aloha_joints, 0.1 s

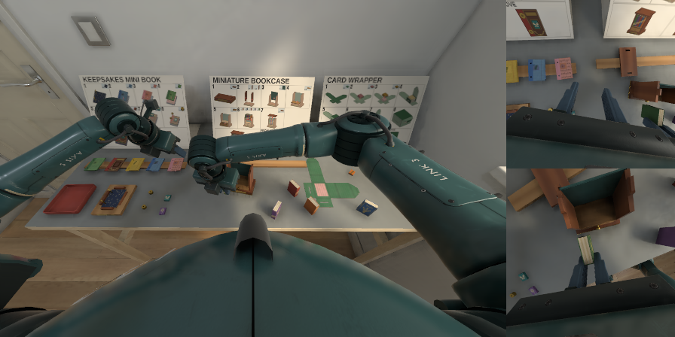R joints 80 -3 -98 88 -111 86 107, 402 93 88, 20 -5 -98, -24 -97 0, 14. L joints 49 56 -49 113 -122 80 30, 503 254 156, 43 -11 -89, -28 -96 -1, 44. Torso joints 417. Base. Head 0 50. Camera 107 0 541, 65 0 -76, 0 -100 0
[0.857, 0.982, -0.852, 1.973, -2.125, 1.401, 0.518, 0.40, 1.395, -0.047, -1.713, 1.544, -1.945, 1.496, 1.875, 0.13, 0.417, 0.000, 0.000, 0.000, 0.000, 0.868]

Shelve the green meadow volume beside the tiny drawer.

[0.857, 0.983, -0.851, 1.973, -2.124, 1.399, 0.517, 0.40, 1.389, -0.040, -1.720, 1.529, -1.956, 1.477, 1.855, 0.08, 0.417, 0.000, 0.000, 0.000, 0.000, 0.868]
